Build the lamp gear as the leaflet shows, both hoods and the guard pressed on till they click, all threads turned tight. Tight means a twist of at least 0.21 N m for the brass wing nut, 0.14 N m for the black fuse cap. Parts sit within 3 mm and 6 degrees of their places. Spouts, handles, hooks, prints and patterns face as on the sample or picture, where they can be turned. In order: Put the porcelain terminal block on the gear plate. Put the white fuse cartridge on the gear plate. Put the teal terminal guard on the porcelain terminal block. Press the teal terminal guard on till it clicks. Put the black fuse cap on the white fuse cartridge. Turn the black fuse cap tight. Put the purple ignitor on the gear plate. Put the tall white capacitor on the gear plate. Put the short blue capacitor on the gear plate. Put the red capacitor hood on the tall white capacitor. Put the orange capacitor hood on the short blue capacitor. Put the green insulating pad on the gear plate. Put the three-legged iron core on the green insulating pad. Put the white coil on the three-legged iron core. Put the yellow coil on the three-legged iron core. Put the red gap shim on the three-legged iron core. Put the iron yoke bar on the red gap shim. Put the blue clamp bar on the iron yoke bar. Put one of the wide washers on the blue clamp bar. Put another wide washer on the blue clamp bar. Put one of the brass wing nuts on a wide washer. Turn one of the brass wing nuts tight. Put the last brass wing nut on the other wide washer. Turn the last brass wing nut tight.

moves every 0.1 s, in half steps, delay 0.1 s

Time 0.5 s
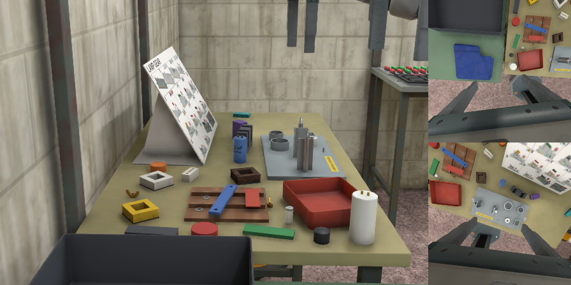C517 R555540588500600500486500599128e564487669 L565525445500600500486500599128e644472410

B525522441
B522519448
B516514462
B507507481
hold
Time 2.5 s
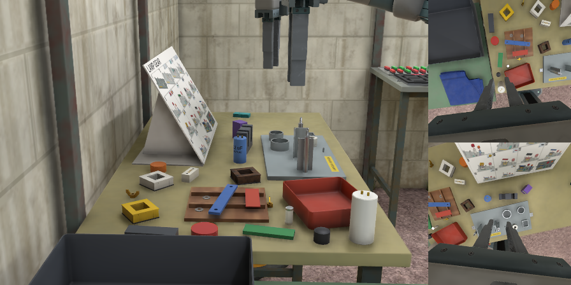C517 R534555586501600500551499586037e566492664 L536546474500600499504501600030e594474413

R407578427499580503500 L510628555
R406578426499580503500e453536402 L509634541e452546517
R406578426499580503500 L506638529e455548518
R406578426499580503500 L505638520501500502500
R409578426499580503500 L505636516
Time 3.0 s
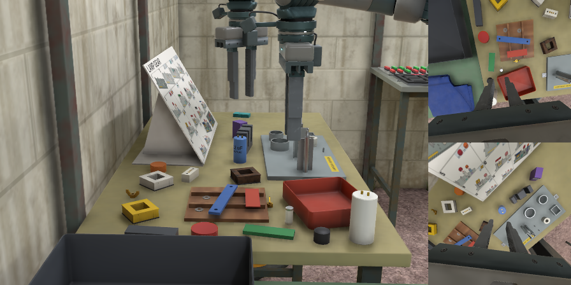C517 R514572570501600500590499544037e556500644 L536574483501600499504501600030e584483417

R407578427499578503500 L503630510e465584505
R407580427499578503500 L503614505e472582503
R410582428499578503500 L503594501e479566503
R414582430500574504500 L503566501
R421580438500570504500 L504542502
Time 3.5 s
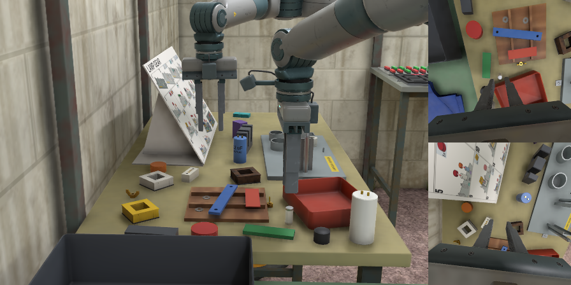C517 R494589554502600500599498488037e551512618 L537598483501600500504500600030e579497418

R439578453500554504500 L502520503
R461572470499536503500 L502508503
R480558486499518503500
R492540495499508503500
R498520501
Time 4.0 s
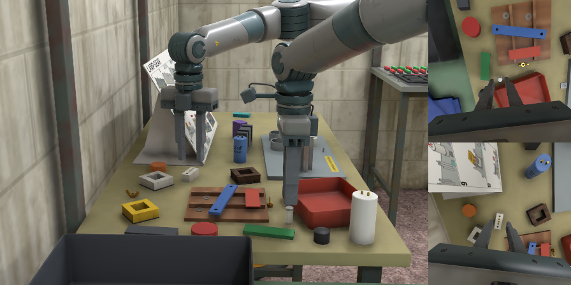C517 R485604547501600500593499463037e552522600 L537601484500600500504500600030e578499418

hold
hold
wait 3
R504496502 L504496502
R507494503 L505496504
R508494505
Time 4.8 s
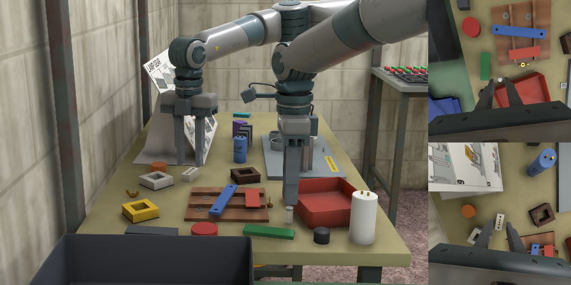C517 R485605547500600500593500463037e552523600 L537601484500600500504500600030e578499418

L504496502
hold
hold
hold
R500510500500502500500
R499522498500504500500
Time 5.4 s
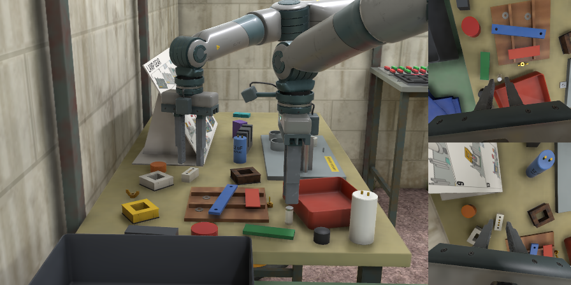C517 R486604548500600500593500463037e552523601 L537601484500600500504500600030e579499418

R499534498
R501538497
R503532501
R504522502
hold
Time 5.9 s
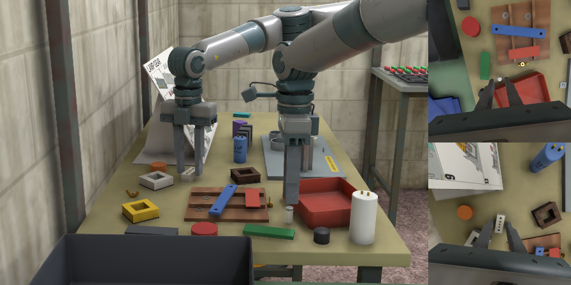C517 R485611547500600500592500461037e553527597 L537601484500600500504500600030e579499418

R504504502498502501480
hold
R504498502
R504498502500500500500
R505496501
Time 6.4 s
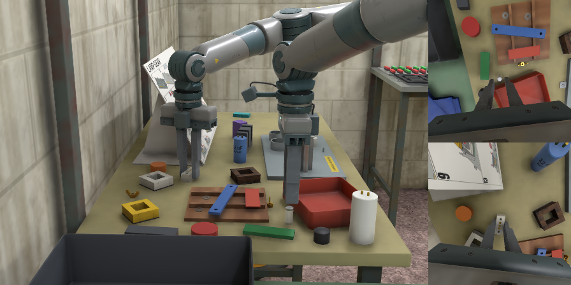C517 R485612547500600500592500461021e553528597 L537601484500600500504500600030e579499418

R507482503
R510464505500496500500
R528444516500486500500
R551434527500472500500
R579432539500458500500
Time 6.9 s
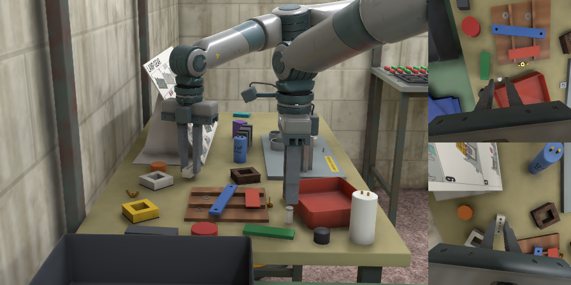C517 R487607548500600500594500465021e551522606 L537601484500600500504500600030e579499418

R597436549499450498500
R610438555499444498500
R617438558499440498500
R622438560501438497500
R623440561501436497500
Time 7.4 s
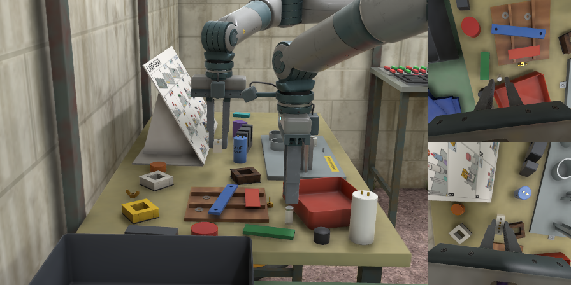C517 R505595557499600500600501497021e551514628 L537601484500600500504500600030e579499418

R623440561501436497500e526454594
R623444561501434497500
R626446562501434497500
R629450563501434497500
R629456563501432497500
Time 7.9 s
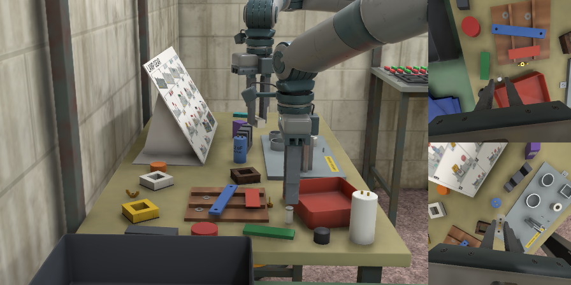C517 R530583569499600499590501543021e557504650 L537601484500600500504500600030e579499418

R629462563501430497500
R628476561501428497500
R625494560502426499500e535496563
R613526556502424499500e529518552
R596556547502424499500e522536545
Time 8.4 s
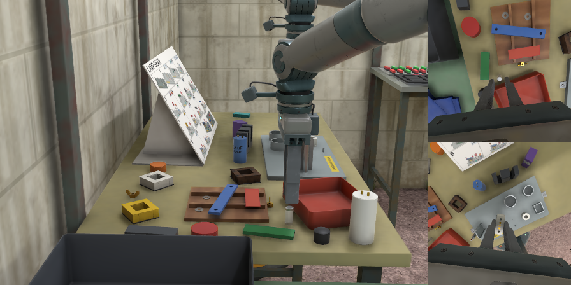C517 R556577582499600499559501581021e565500667 L537601484500600500504500600030e579499418

R574588537501428497500e514560531
R551608527501434497500
R532608518502450499500
R518596510500466500500
R509570504500482500500
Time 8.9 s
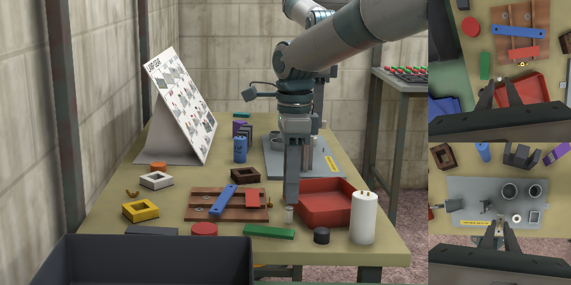C517 R571597590500600500510500599021e568515673 L537601484500600500504500600030e578498418

R505546501
R503524501
hold
R500502500
hold
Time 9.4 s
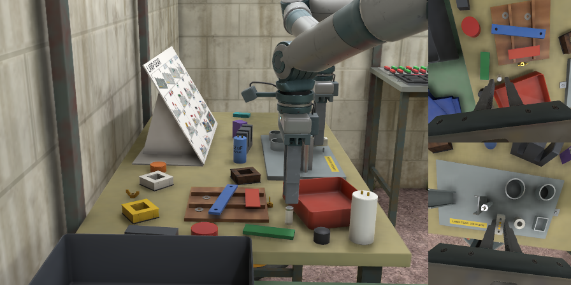C517 R571605590501600500505500600021e569519673 L537601484500600500504500600030e578498418

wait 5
R502500499
hold
hold
R501498502
hold
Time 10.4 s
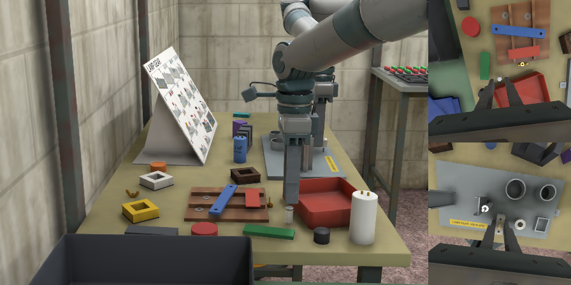C517 R571605590500600500505500600021e568520673 L537601484500600500504500600030e578498418

hold
R503498501
R504500500499498503500
R504502500
R504506500
R504508500
R503510501
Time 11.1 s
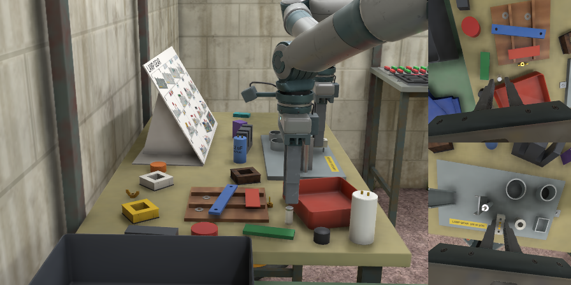C517 R571605590499600500504500600021e569520673 L537601484500600500504500600030e578498418

R503512501
R503512501
R503514501
R501512502
R501510502
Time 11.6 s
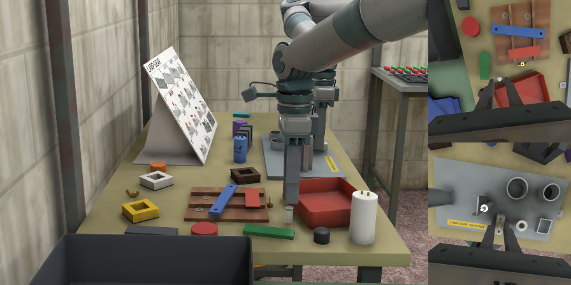C517 R571608590499600500504500600021e569522672 L537601484500600500504500600030e578498418

hold
hold
R503500501500500500511 L501500502
L503510501
R503496501 L503522501
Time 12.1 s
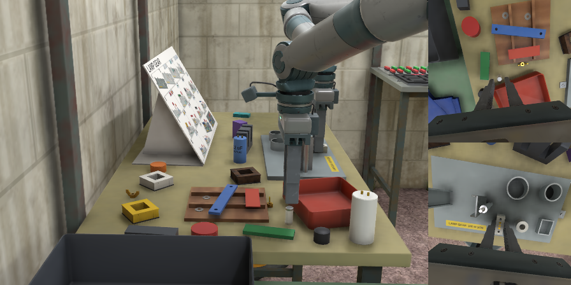C517 R571609590500600500504500600023e569523672 L537601484500600500504500600030e578498418

R503480501 L503532501
R501462502 L503534501
R497450511e506460517 L503528501
R490448527500502500500e517454532 L503520501
R480458556500504500500
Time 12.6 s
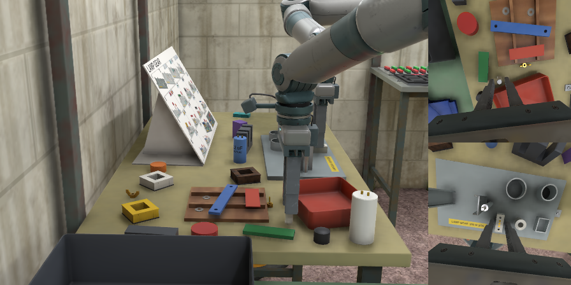C517 R571605590499600500504500600032e569520673 L537607484500600500504500600030e577502419

R469470584500506500510 L501502502500500500480
R459482611500508500500
R452488627500510500500 L501498502
R449492633500510500500e594488590
R448494634500510500500e592488580 L502494499e496500505
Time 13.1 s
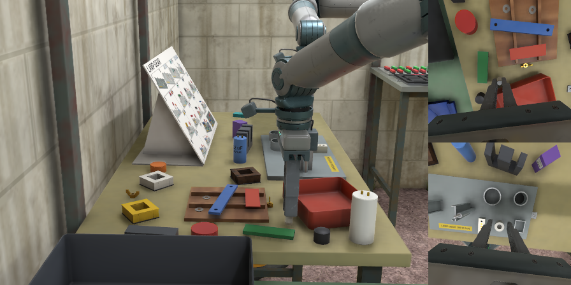C517 R563599610500600499509501600042e586513693 L537608484500600500504500600014e577503419

R449496633500510500500e585490568 L502482499501500502496e501492502
R449498633501510502500e582494558 L503466501
R449496633501510502500 L506440513
R448496634503510501500 L510422529
R448498634503510501500 L517414555
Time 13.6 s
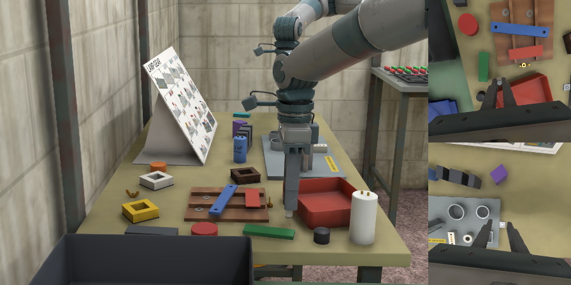C517 R553598635500600499515501599042e600512704 L537604484500600500504500600014e578500418

R448498634503510501500 L525414581e468448547
R449498636501510502500 L530420601499500498500e455446565
R449498636501510502500 L532426611e449446578
R449500633501508502500 L536436618e447454586
R449500633501508502500 L538444622e446460593
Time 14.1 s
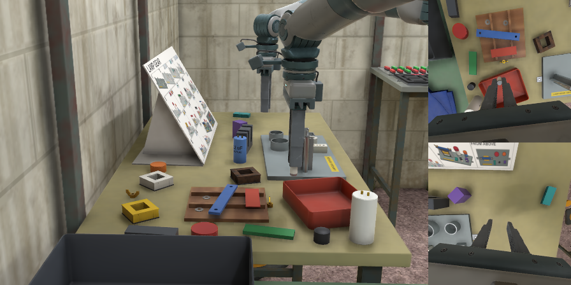C517 R541598664500600499523501597042e611512710 L541586501500600500504500600014e572490427

R448502631503510501500 L539454623e448462599
R448502631503510501500 L539460626e448464608
R452506622503510501500 L541466630e451468616
R457510610501508502500 L541472630e454474621
R468524582501506502500 L542480631e458480624
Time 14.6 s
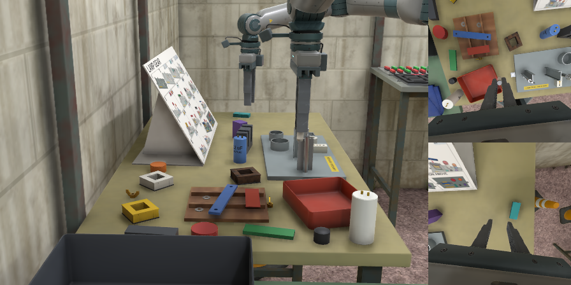C517 R529599694500600499530501595042e611513710 L550576530500600499504501600014e559479454

R477534556 L541486630e462486628
R489536528503502501500 L543494630e467494632
R495530510 L543502630e472500636
R498516501 L543512630e476510636
L542520629e483516639
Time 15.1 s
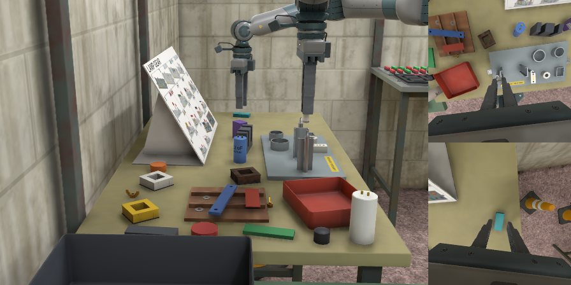C517 R525606704500600499532501595042e608516708 L557574555500600499504501600014e554477476

L541528627e489526640
L541534627e494530637
L538542624e499538634
L537548623e505546632
R503498498 L531554617e510554625
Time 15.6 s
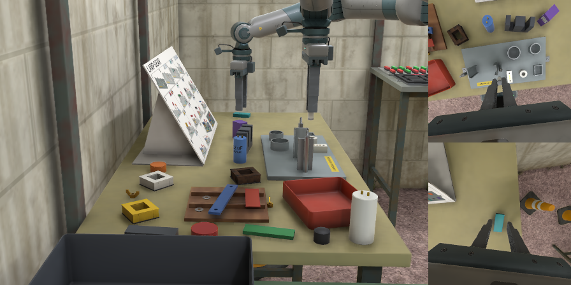C517 R525607704500600500532500595042e607516708 L565582585500600499504501600014e551483511

L528558605e512556609
L521560581e512554591
L514560555
L508550528
L503536510
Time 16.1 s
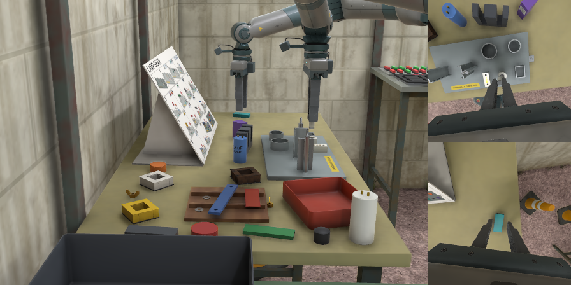C517 R525607704500600500532500595042e607516708 L570594604500600499504501600014e553493529

hold
L502506499
hold
hold
hold
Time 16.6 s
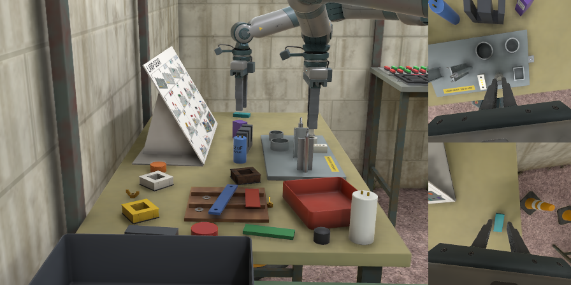C517 R525607704500600500532500595042e607516708 L570598605500600500504500600014e553495529

hold
hold
R502496496 L502498496
R501496495 L503498493
hold
L501498495
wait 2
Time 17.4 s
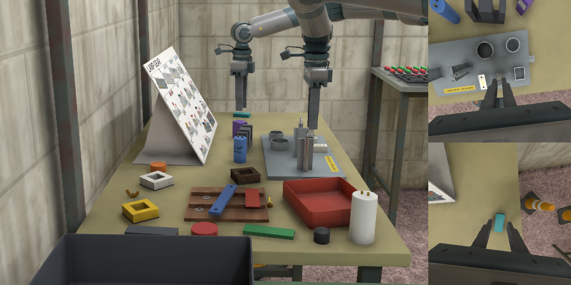C517 R525607704500600500532500595042e607516708 L570598605500600500504500600014e553495529

hold
L502500499
L503502498500502500500
L503504498
L503506498
L502508499
L501510497
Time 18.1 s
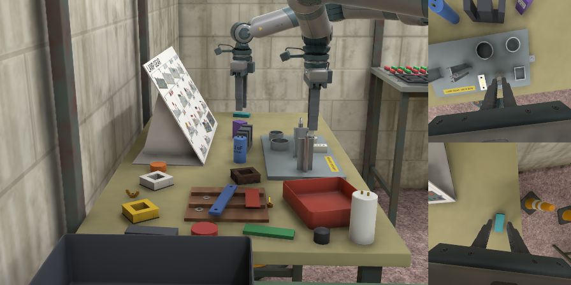C517 R525607704500600500532500595042e607516708 L570599605500600500505500600014e553496529

L501512497
L502514496
L501516497
L501514497
L501512497
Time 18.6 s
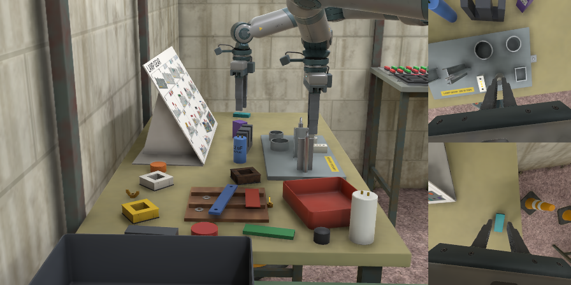C517 R525607704500600500532500595042e607516708 L570602605500600500505500600014e553498529

L501512497
L501512497
hold
hold
hold
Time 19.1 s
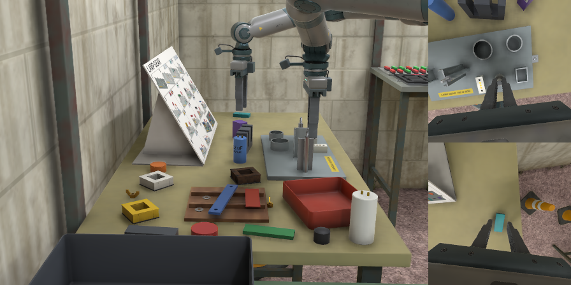C517 R525607704500600500532500595042e607516708 L570604605500600500505500600014e553499530

R504508495 L501500497501500502511
R506518494500498500500 L501496497
R506528494 L501482497
R504530495 L502462496
R502524496 L501442486500496500500
R503516498 L500430469500492500500
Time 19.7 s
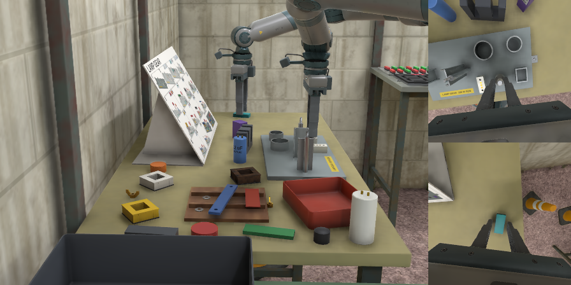C517 R525612703500600500531500595042e607518708 L570601604500600500505500600025e553496528

L498428438500486500500
R502500496500500500475 L493430411500480500520e492438416
L490436387500474500500e491438396
L489442376499472498500e494444385
L486452368499470498500e496452374
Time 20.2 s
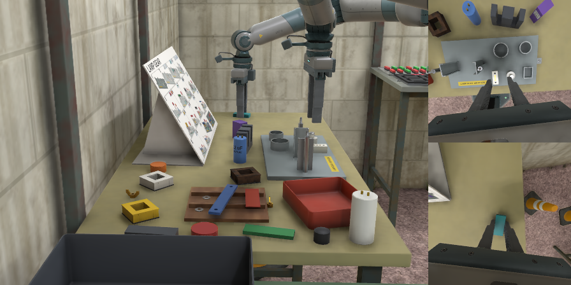C517 R525614703500600499531501595026e607519708 L569588592499600501494499600045e552486515

R502496499 L485460367499470498500
R503482498 L483468363499470498500
R505466492 L480476362499470498500
R512452477501498502500 L479486361498470501500e517484366
R519448454 L478494362498470501500e523490367
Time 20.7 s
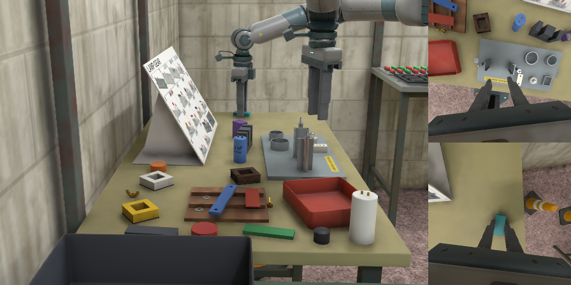C517 R525612703500600499531500595026e607518708 L565580564500600501472499596045e552477487

R532454425500494500500 L478500362498470501500e528498369
R541462401500492500500 L478506362499470498500e534506367
R548472382499490498500 L476514363499470498500e539514367
R551476376499492498500 L478520362499470498500e545520373
R554480372499492498500 L479524364498472501500
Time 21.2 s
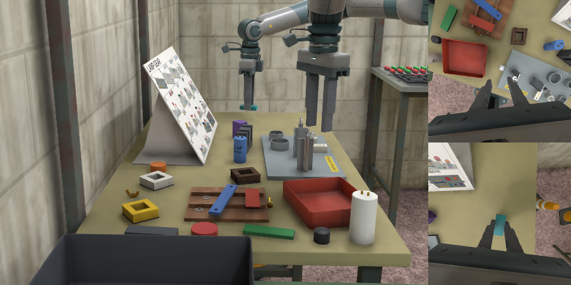C517 R532603685499600500526500596026e612514711 L559581532500600501450499587045e561477452

R554482372499492498500 L479526364498472501500
R553484370499490498500e479490489 L477528365498472501500
R553484370499490498500e467490485 L476530367500472500500e566552381
R553486370499490498500e460490480 L477532365500472500500e573562384
R554488369499492498500e456494477 L477534365498472501500
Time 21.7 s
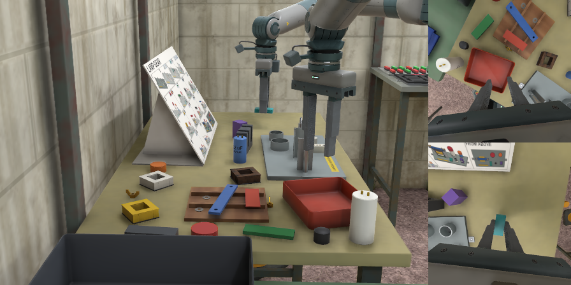C517 R543599658499600500520500598026e608512709 L554587504500600501433499575045e575486425

R554488369499492498500e446496469 L480534365498472501500e582566399
R554488372500492500500e439496464 L482534366498474501500e586566406
R552486373498490501500e431494455 L485536371498474501500
R553488370497490499500 L488542379498476501500e572548438
R553488370497490499500 L493548406498482501500e553542456
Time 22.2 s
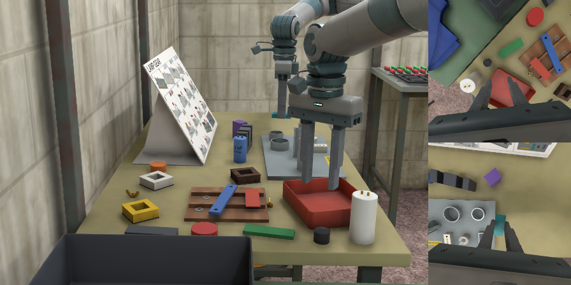C517 R553597634499600501515499599026e599511703 L550593479500600501421499562045e590497409

R554492372499492498500 L498552434498488501500e535546472
R553492375499492498500 L500544465498492501500e515542486
R553496375499492498500 L501532486e501532497
R550504381499490498500 L501518497500498500500
R546514391498492501500
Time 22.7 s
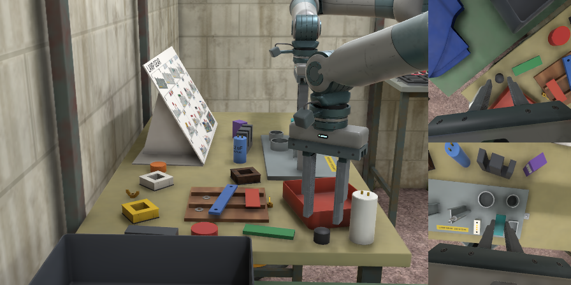C517 R565596604500600500508500600026e577512684 L549604465500600500416500554045e598506402

R538528416498494501500
R528538441498496501500e459532443
R516538469e478528467
R509532488e490520483
R503518498
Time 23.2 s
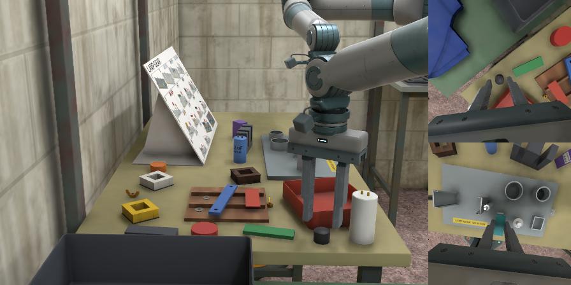C517 R571601590500600500504500600026e568516672 L549604465500600500416500554045e598506402

hold
hold
R501500502
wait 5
R503500505 L502498503
L503498505
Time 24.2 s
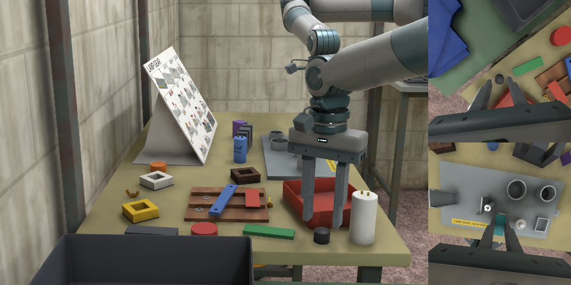C517 R571604589500600500504500600026e568518672 L549604465500600500416500554045e598506402

hold
hold
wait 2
R501500502
R500502504
R500506504
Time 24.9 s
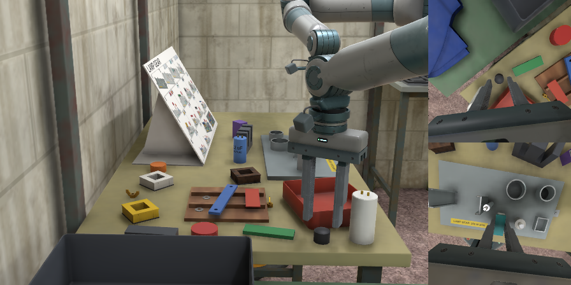C517 R571604590500600500504500600026e568518672 L549604466500600500416500554045e597506402

R500508504
R501510502
R503512501
R503512501
R504516502 L501498502
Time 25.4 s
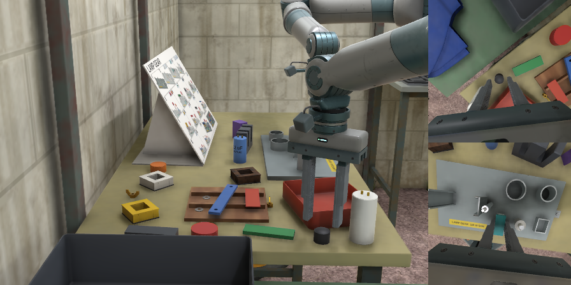C517 R571606590500600500504500600026e568519673 L549604466500600500416500554045e597506402

R504518502
R502498503
hold
R501494502
hold
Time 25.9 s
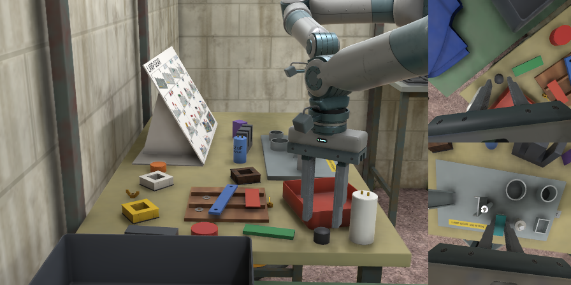C517 R571606590500600500504500600026e568519672 L549605466500600500416500554045e597506402

hold
hold
R504498502
R505496501499500498500
L503498501
R504498500
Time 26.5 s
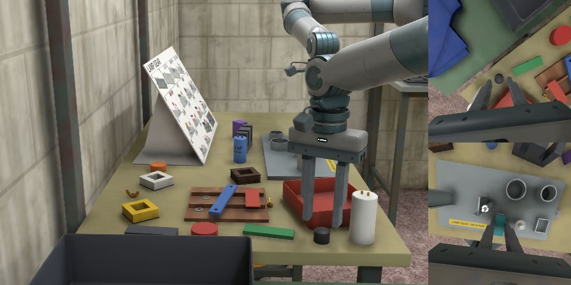C517 R571606590500600500504500600026e568519673 L549604466500600500416500554045e597506402

R503502501
R503508501
R503512501
R503512501
hold
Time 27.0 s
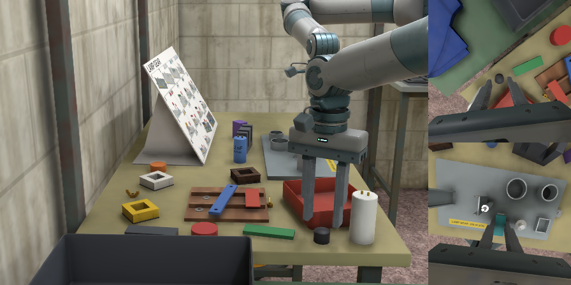C517 R571606590500600500504500600026e568520673 L549604466500600500416500554045e597506402

hold
R503510501498498497500
R503506501
R503502501
R503496501
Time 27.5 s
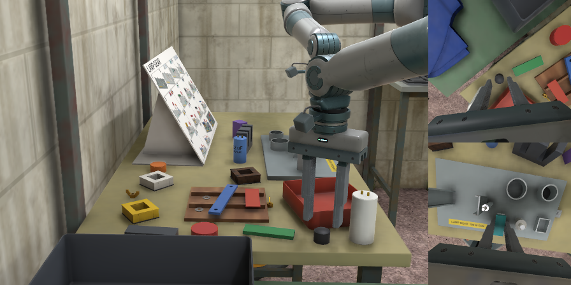C517 R571606590500600500503500600026e568520672 L549604466500600500416500554045e597506402

R503494501500500496500
hold
R503498501499500498500
R503506501
R504510502
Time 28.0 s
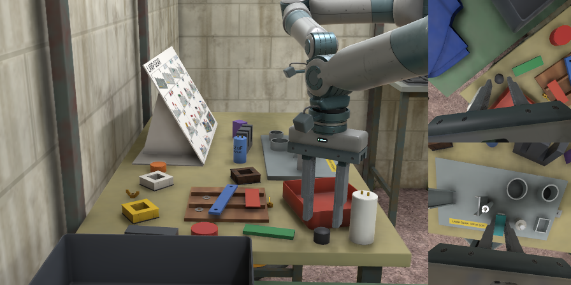C517 R571606590502600500503500600026e568520673 L549604466500600500416500554045e597506402

R504514502
R504518502
R501500502500500500500
hold
hold
